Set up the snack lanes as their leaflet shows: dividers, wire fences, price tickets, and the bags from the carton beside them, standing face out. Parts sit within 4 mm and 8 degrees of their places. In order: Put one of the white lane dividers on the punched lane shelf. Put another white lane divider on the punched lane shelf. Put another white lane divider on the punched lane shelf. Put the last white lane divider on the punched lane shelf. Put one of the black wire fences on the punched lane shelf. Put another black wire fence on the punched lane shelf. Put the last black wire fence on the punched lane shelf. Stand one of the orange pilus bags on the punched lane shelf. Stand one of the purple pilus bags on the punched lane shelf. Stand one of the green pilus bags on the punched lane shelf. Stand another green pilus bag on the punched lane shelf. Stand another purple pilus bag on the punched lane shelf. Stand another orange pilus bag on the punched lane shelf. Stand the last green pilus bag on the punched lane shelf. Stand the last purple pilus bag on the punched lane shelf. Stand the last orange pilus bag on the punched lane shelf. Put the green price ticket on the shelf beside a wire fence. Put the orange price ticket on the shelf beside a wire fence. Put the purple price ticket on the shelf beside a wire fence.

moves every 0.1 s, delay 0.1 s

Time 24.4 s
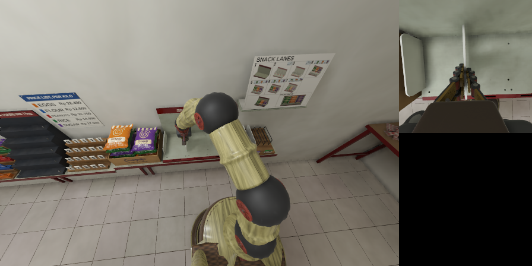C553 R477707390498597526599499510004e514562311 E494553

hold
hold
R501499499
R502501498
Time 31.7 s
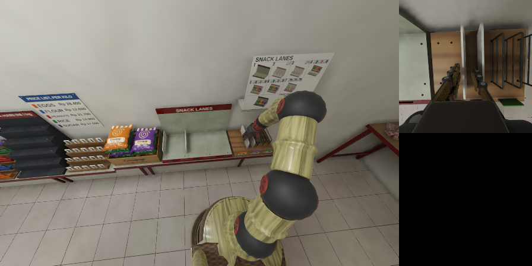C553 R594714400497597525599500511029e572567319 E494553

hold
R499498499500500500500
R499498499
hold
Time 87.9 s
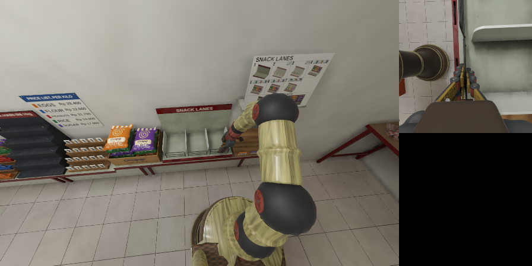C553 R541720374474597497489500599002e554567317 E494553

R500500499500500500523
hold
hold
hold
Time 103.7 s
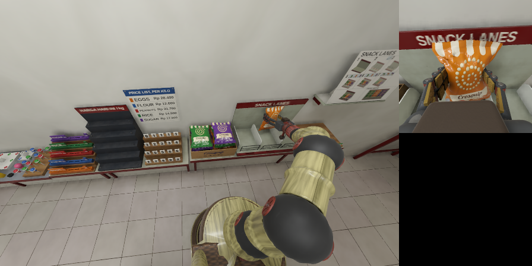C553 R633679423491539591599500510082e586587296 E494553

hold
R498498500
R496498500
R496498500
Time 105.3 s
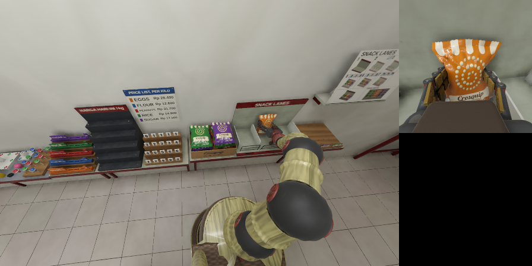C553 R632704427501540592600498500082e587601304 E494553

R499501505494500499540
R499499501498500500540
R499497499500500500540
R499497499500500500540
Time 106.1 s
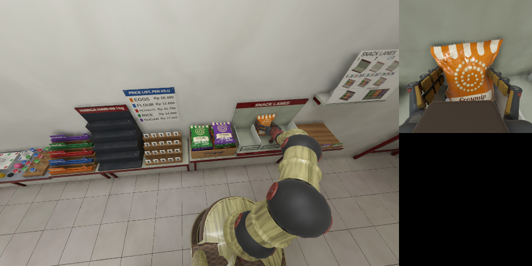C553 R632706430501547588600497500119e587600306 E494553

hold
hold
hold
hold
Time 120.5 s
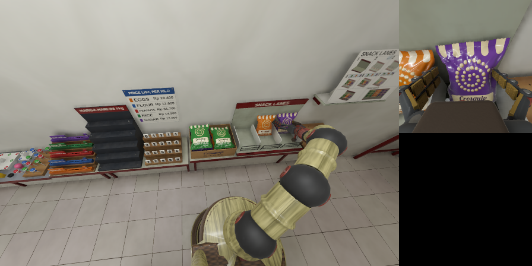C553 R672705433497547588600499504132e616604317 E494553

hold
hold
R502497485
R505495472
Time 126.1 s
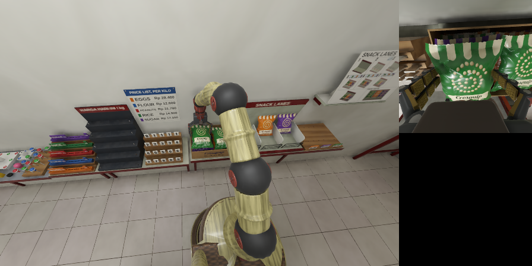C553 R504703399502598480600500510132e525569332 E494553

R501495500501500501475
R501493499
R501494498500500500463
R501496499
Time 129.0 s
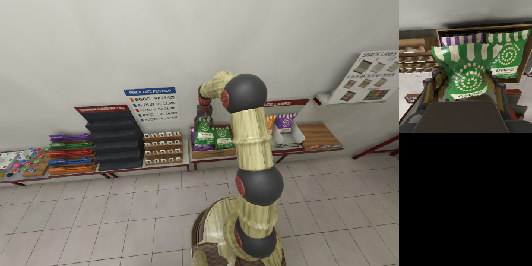C553 R511681397496599489600505509083e533553318 E494553

R542487489515502509500
R541489489515503508500
R542489490515503508500
R543489492515502507500
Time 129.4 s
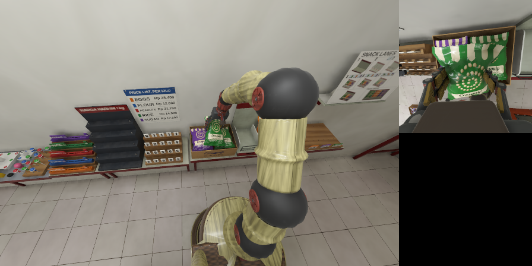C553 R528675393482598512598517507083e545542302 E494553

R544491495516502506500
R544492500517502504500
R544494504517502502500
R543495508517502500500
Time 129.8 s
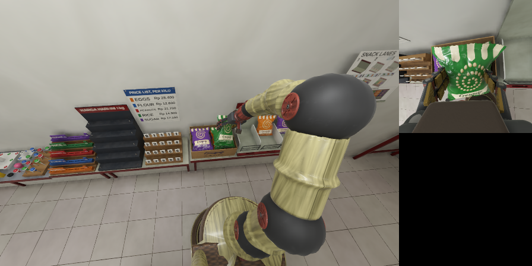C553 R546672392473589536596525509083e554539290 E494553

R542497512517502498500
R540498516517502496500e511510502
R538499519518503495500
R537500522518503494500e510520506
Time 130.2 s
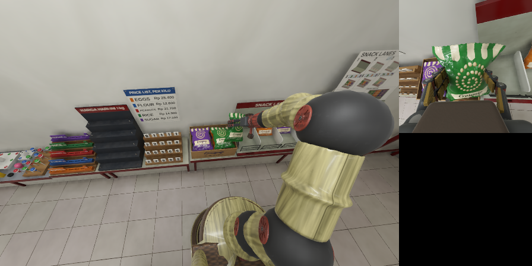C553 R564671398475577559597521513083e559543287 E494553

R536500522517503493500
R536500523517503493500
R534500524518502494500
R531504524518502494500
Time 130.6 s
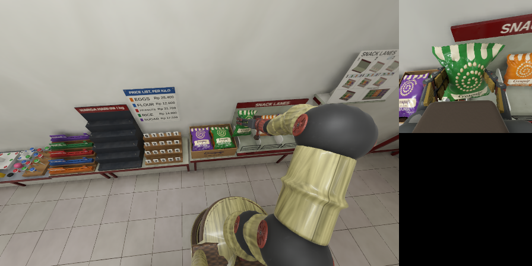C553 R581672407484562577599510512083e563553288 E494553

R525509524517502495500
R514516521514502497500
R505516514510501499500
R499507506
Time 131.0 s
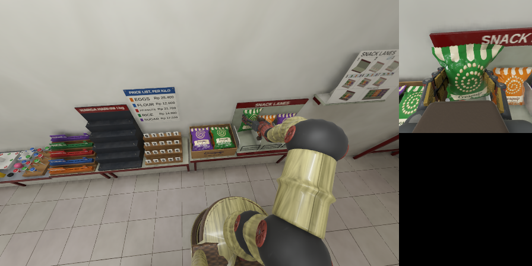C553 R592677418490543590599501511083e569568294 E494553

hold
hold
hold
hold
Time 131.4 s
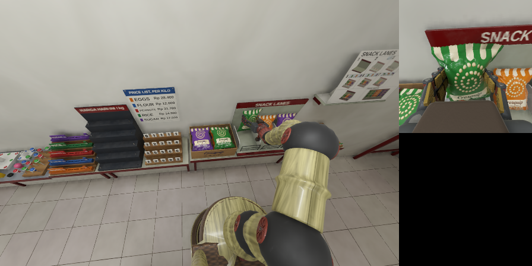C553 R592679419490539591599500511083e569571295 E494553

hold
R499499501
R498499501
hold
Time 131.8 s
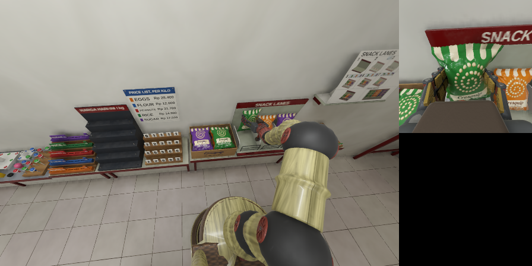C553 R592679420490539591599500511083e570572296 E494553

hold
hold
hold
hold
hold
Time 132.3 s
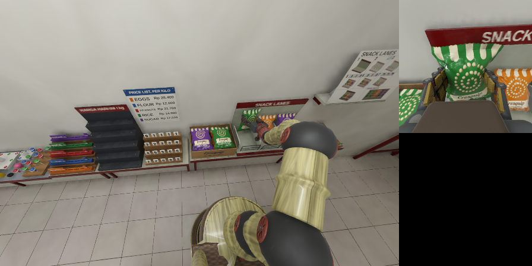C553 R592679420490539591599500511083e569572296 E494553

hold
hold
hold
hold
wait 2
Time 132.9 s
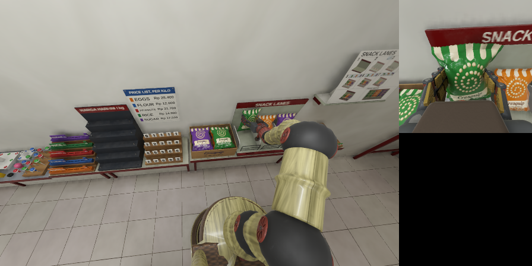C553 R592679420490539591599500511083e569572296 E494553

hold
hold
hold
hold
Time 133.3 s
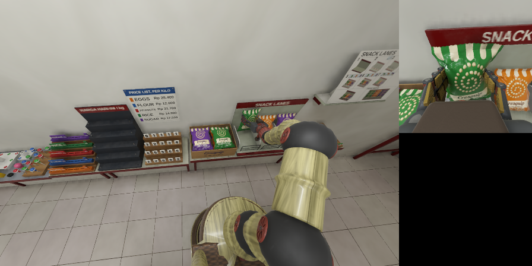C553 R592679420490539591599500511083e569572296 E494553

hold
hold
hold
hold
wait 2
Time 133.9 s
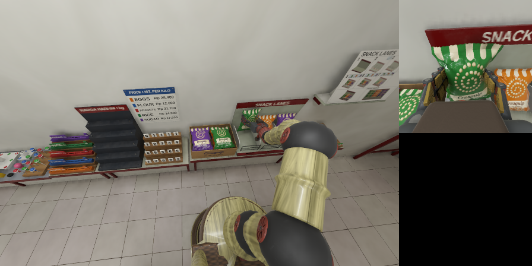C553 R592679420490539591599500511083e569572296 E494553

hold
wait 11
R499511500502503500500
R499524500503506499500
R498533500503507499500
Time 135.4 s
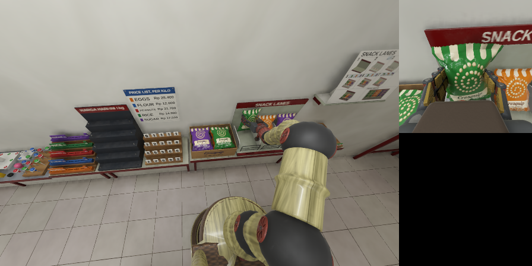C553 R592681421492538592600500509083e569574297 E494553

R498532501504506499500
R498531499503504499500
R499526500501502500500
R499520503497501500500
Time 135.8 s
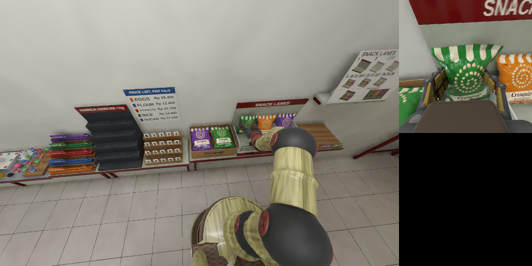C553 R592696421500534594600499501083e569585302 E494553

R499515506493500499500
R498509508491500499500
R498505508491500499540
R498502504494500499540
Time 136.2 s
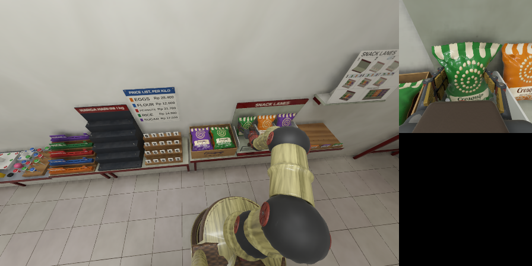C553 R591703424500542591600498500083e569588306 E494553

R499499500498500500540
R499497499500500500540
R500497499500500500540
R499498499500500500540
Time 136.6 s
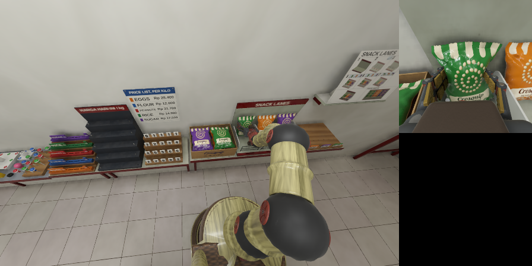C553 R591704425501547588600497501087e569587307 E494553

R499498499500500500538
R499498499
hold
hold
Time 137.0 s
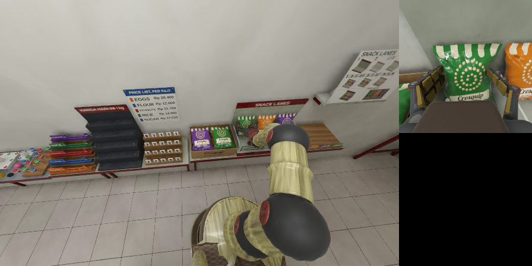C553 R591704425501547588600497501117e569587307 E494553

hold
hold
hold
hold
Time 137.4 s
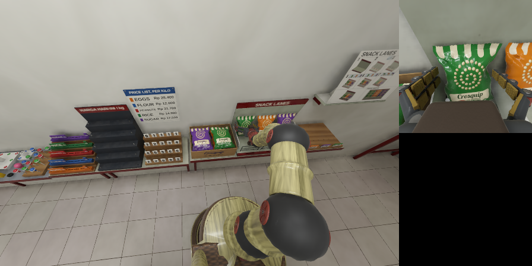C553 R591704425501547588600497501132e569587307 E494553

hold
hold
R500498498
hold
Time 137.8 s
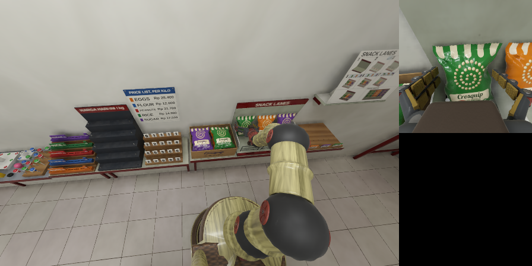C553 R591704425501547588600497501132e569587307 E494553

hold
hold
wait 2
R500498485
R500496470
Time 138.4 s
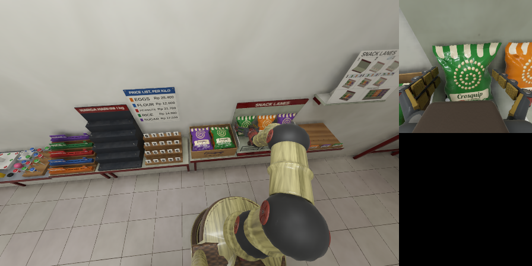C553 R591704425501547588600497501132e569587307 E494553

R499485463
R499473463
R495464466497499501500
R490463470492498502500
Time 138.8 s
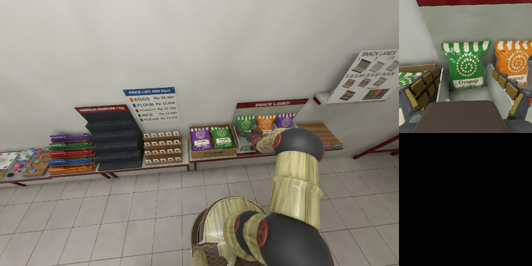C553 R591697409500547588600498501132e568579297 E494553

R485469476487497503500
R482477479484497504500
R481482481482496505500
R481483482482496505500
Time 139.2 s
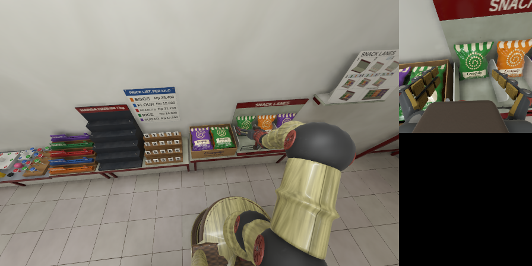C553 R585685399495563578600503505132e563562286 E494553

R481485484483496504500
R481486486483496503500
R480488488483496503500
R479490491484497503500e497481513
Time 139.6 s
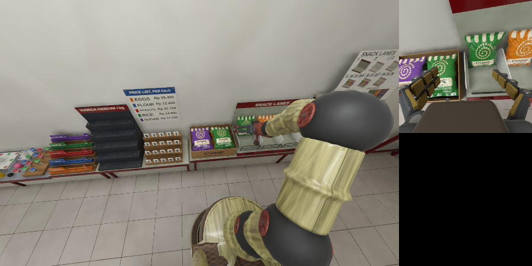C553 R576679393487580559599510509132e562544289 E494553

R478493494484497501500
R475494497484497500500
R473499501483498499500
R470503509483498496500
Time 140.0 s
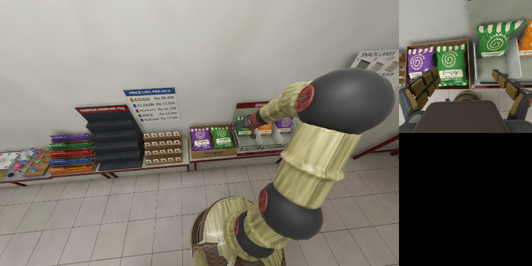C553 R566677391484591538599513510132e560538293 E494553

R467506515483498494500
R465509519483499493500
R466511521484499492500
R470510519486499493500
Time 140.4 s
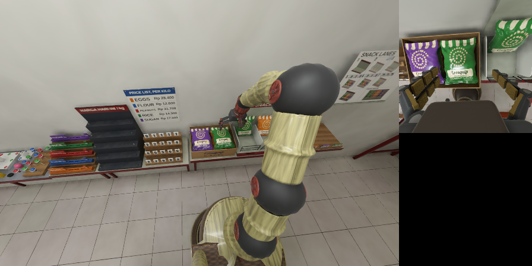C553 R553680397493599513599506509132e553542306 E494553

R476507515489499494500
R488503507
R497500500
hold
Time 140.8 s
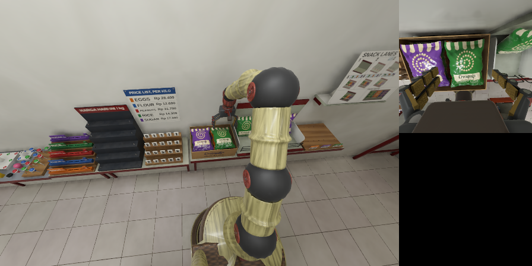C553 R545684402501600500599499510132e547550317 E494553

hold
hold
hold
R501500500
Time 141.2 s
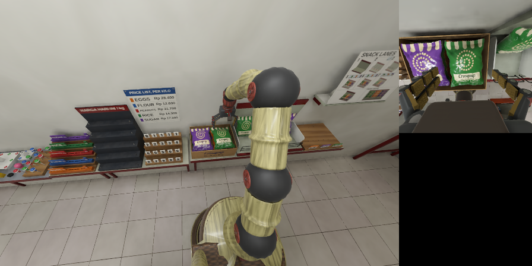C553 R545683403500600500599500510132e546550318 E494553

R502499500
hold
R501499499
hold
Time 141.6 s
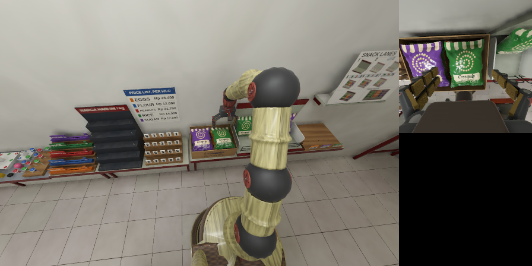C553 R545684403500600500599500510132e547551318 E494553

hold
R500507500494499500500
R499517500488498499500
R498527501487497499500
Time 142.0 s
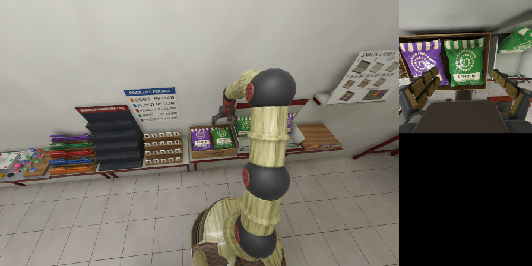C553 R545686404501600494599500511132e546552322 E494553

R499531501489498499500
R500530498493499499500
R500528497
R500526497
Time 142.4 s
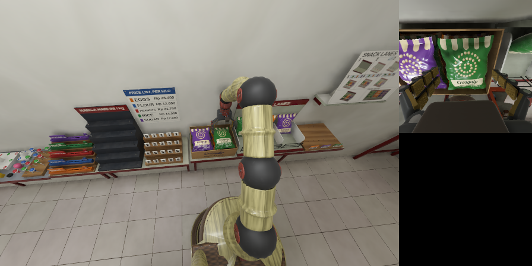C553 R544700403502598480599500514132e545565333 E494553

R501526498
R501525500
R501522500500500500488
R500511500
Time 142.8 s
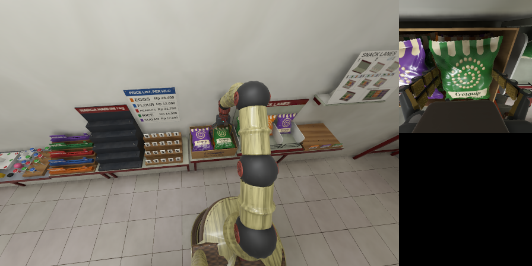C553 R544712403503598480599500514132e545571339 E494553

R500500499501500500475
R500494498
R501494497500500500464
R501496498
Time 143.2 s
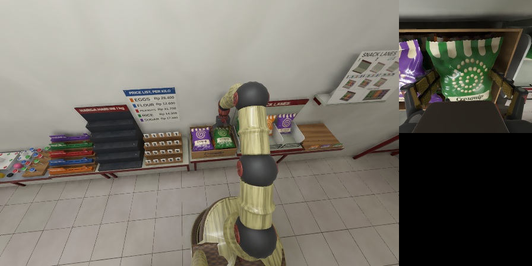C553 R544713403503598481599500514120e545572339 E494553

R500497500500500501500
hold
R501498499
R501498498500500500490
